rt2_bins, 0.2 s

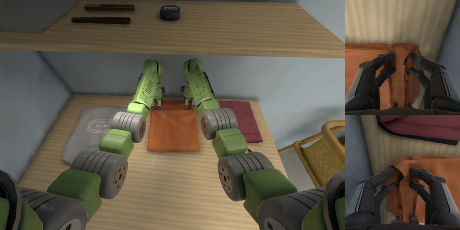R 664 -97 46, 0 0 -100, -100 0 0, 30, tips 18 -23 146, 18 23 146, -18 23 146, -18 -23 146. L 661 90 42, 0 0 -100, 100 0 0, 31, tips 18 23 147, 18 -23 147, -18 -23 147, -18 23 147. Base. Head 0 54. Camera 108 0 711, 58 0 -82, 0 -100 0

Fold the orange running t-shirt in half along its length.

0 128 128 128 128 128 128 205 128 131 128 128 125 128 128 125 128 128 131 128 128 128 128 128 128 128 205 128 124 128 128 131 128 128 132 128 128 124 128 128 128 128 128 128
